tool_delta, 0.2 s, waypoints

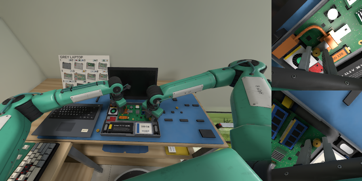R 91 509 311, 0 100 1, 72 1 -70, 25. L -105 500 370, 1 100 -1, 63 -1 -78, 25. Base. Camera 1340, 0 66 75, 100 0 0

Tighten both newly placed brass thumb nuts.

R499500500500500441500 L500500501500500441500 B500500500
